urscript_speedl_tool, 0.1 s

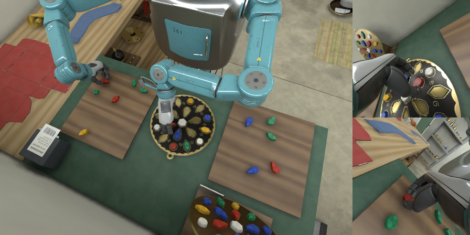R -393 702 504, 0 100 0, 31 0 95, 20, tips 15 27 124, 21 63 125, 4 63 125. L -86 693 273, 0 100 0, -7 0 100, 41, tips 15 -18 124, 21 -75 125, 4 -75 125. Base. Camera 732, -7 92 39, 100 7 0

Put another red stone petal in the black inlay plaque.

speedl(in_tool([-0.078, -0.011, -0.081, 0.00, 0.00, 0.26]), a=5) # right
rq_move(241) # right
set_thumb([0.000, 0.000, 0.000]) # right
set_index([-0.009, -0.008, 0.000]) # right
set_middle([0.000, 0.000, 0.000]) # right
speedl(in_tool([-0.151, -0.079, -0.030, 0.00, -0.01, 0.46]), a=5) # left
rq_move(160) # left
set_thumb([0.000, 0.000, 0.000]) # left
set_index([0.000, 0.000, 0.000]) # left
set_middle([0.000, 0.010, 0.000]) # left
set_base([0.000, 0.000, 0.00])
